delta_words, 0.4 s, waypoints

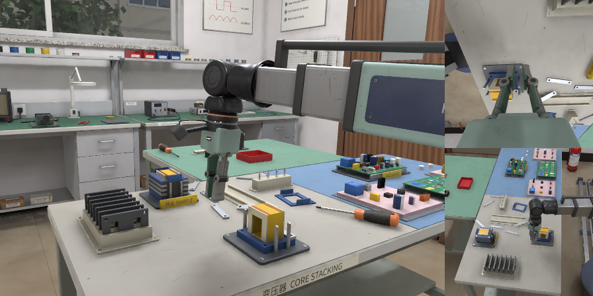R -12 229 713, -9 100 -5, -52 0 85, 14. Base. Camera 343, 0 19 98, 100 -2 0

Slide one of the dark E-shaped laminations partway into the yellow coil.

R left 180 down 13 near 2 tipnear 5 tipleft 8 B500500500
